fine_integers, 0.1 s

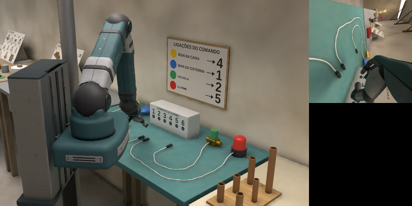R 145 561 98, 56 42 -72, -58 82 2, 17, tips 17 25 106, 17 69 108, 6 44 75. Base. Camera 362 -1033 757, -10 94 -32, 99 10 0
14540,56094,9806,-7170,22896,3210,1700,1684,2452,10645,1714,6931,10762,607,4371,7467,0,0,0

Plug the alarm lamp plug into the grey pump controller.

14536,56117,7686,-7182,22900,3221,1713,1707,2436,10650,1712,6943,10767,608,4373,7479,-18,0,-3
